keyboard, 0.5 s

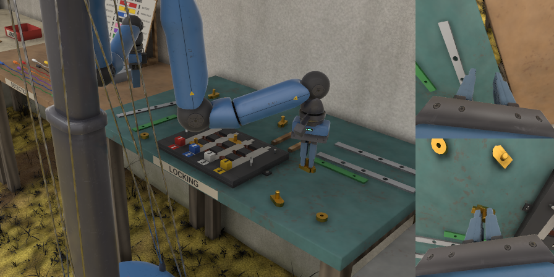R 278 682 1232, 0 100 0, -94 0 34, 11. L -279 679 1859, 0 100 0, -20 0 98, 37. Base. Camera 769, 0 44 90, 100 0 0

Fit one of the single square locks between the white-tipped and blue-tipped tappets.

R> a55 w92 q2 x11
